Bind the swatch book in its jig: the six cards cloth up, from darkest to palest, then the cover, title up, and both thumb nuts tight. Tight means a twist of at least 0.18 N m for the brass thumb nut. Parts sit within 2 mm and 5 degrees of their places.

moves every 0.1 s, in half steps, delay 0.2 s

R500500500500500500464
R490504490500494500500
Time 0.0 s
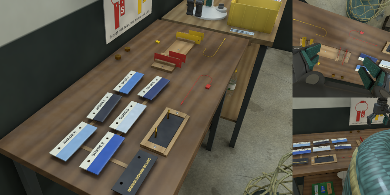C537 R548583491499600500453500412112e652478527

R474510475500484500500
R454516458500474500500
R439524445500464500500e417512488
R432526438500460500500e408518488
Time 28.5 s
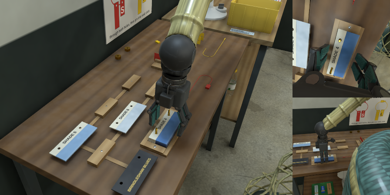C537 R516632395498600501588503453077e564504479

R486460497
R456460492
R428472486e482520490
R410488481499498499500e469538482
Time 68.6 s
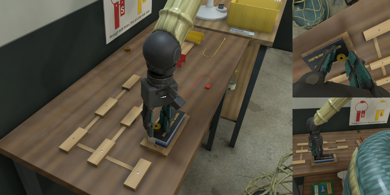C537 R507627387499600500415499447036e564494461

R500500500500390500500e485552553
R500500497500390500500
R500500500500392500500e488550542
R500500500500394500500e489550541
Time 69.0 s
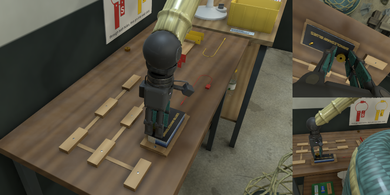C537 R507627387499600500486500401036e561505473

R500500500500394500500e489548535
R501500499500394500500
R501500499500394500500e492540524
R500502500500394500500e492544524
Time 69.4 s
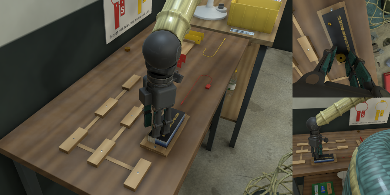C537 R507627387499600500562500422036e559515481

R500502500500396500500e494540523
R500500500500398500500e494536520
R501500499500398500500e494534517
R499500499500398500500e495532515
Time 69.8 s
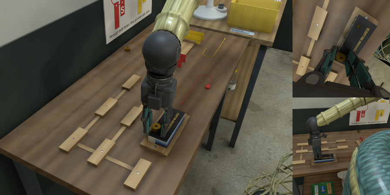C537 R507627387500600500599500489036e557524486

R500500500500396500500e497532514
R500498500500398500500
R501500499500400500500e497526511
R500500500500398500500e497530514
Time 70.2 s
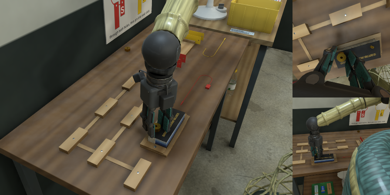C537 R507627387500600500584500555036e557529489

R500500500500398500500e497528511
R500500500500398500500
R500500497500404500500e498520507
R501500499500438500500
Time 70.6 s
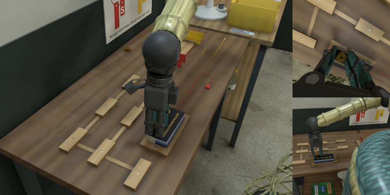C537 R507627387500600500511500599036e556536491

R500502500
hold
hold
R500500500500500500473
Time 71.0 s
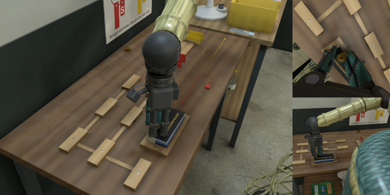C537 R507627387500600500483500599036e556538492

hold
hold
hold
R501498499500504500500
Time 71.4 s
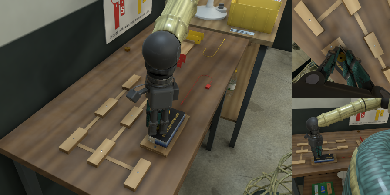C537 R507627387500600500483500599022e556538492

R501498499500540500500e500494497
R500500500500580500500e501486496
R500500500500598500500e503478494
R500500500500600500500e503476492
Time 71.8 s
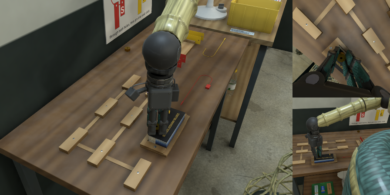C537 R507627387500600500514500599021e556536491

R500500500500602500500e503474492
R500500500501602501500e503474492
R500500500501604501500
R500500500500602500500e504470487
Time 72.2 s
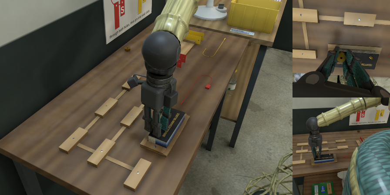C537 R507627387500600500579500561021e557531489

R500500500500602500500e504472487
R500500500500604500500e503470483
R500500500500602500500e505466482
R501500499501600501500e505466479
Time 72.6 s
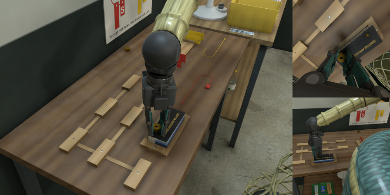C537 R507627387500600500599500487021e557524486

R501500499500602500500
R500500500500604500500e505464476
R500500500501606499500
R500500500501606499500e506458469
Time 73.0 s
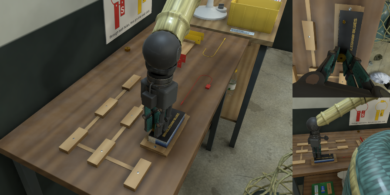C537 R507627387499600500562500421021e559516481

R501500501501606499500e508458468
R501500501500608500500e511454462
R500500500501608501500e511452456
R500500500501610499500
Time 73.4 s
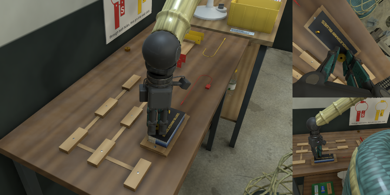C537 R507627387499600500485499401021e561506474

R500500500501612499500e514448445
R500500500503612500500e515450441
R500500500503612500500
R500500500501616501500e518448427
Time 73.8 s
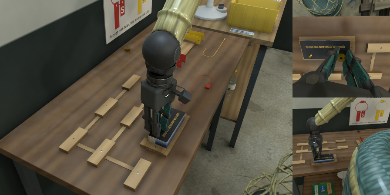C537 R507627387500600500422499437021e563498466

R500500500501618501500
R500500500500618500500e521456418
R499500501500590500500
R499500501501544499500
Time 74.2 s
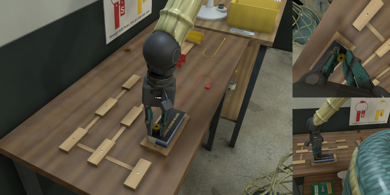C537 R507627387499600500405499531021e568485447

hold
hold
hold
hold
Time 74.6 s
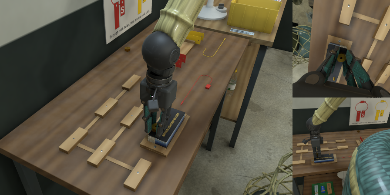C537 R507627387500600500413500549021e569483442

R501500499500500500514
hold
hold
R500500500
R500500500500474500500e494510523
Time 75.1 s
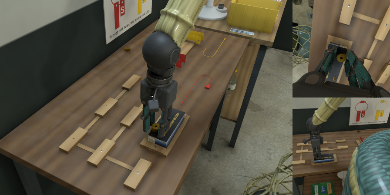C537 R507627387500600500413500549036e569483442

R500500500500426500500
R501500501500392500500e479540576
R500500500500382500500e477550583
R500500500500386500500
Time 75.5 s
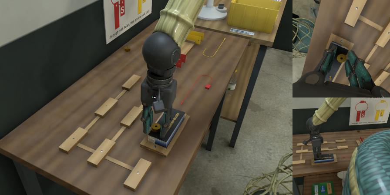C537 R507627387500600500401500513036e566488452

R501500499500386500500e482554568
R501500499500388500500
R500500500499388499500e485554556
R499500499499388499500e485554553
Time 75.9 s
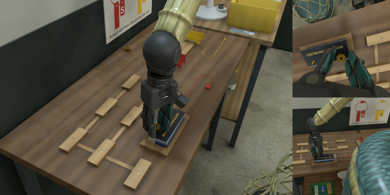C537 R507627387499600500426500432036e563499467

R500500500500392500500e486552544
R501500499500394500500e489548538
R501500499500394500500e491546534
R500500500500394500500
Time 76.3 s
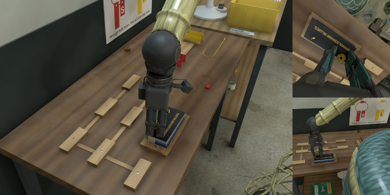C537 R507627387500600500502500400036e560510477

R500500500500396500500e492540527
R500500500500398500500e492542527
R500500500500398500500e494538523
R499500499500398500500
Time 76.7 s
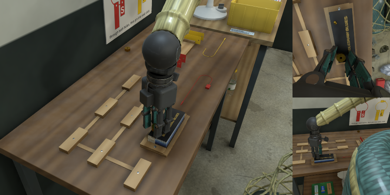C537 R507627387500600500573500432036e558519484

R500500497500398500500e495534518
R501500499500398500500
R500500500500398500500e497532517
R500500500500400500500
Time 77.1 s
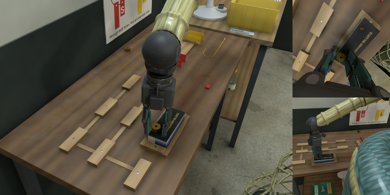C537 R507627387500600500600500503036e557527487

R501500499500398500500e497530514
R500500500500396500500
R500500500500396500500e497528511
R501500499500398500500
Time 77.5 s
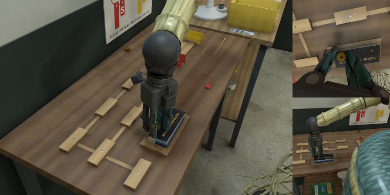C537 R507627387499600500569500572036e556533490

R500500500500398500500e498526510
R499500499500408500500
R501502499500448500500
R501498499500482500500
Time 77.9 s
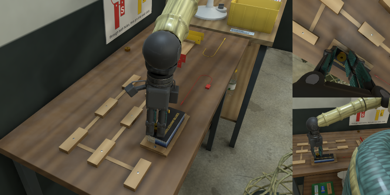C537 R507627387499600500498500600036e556538492

hold
hold
R500500500500502500473
hold
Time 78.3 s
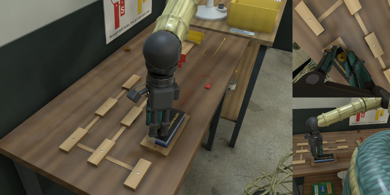C537 R507627387499600500483499598036e556538492

hold
hold
R500500500500510500500e500506503
R500500500500548500500e500498500
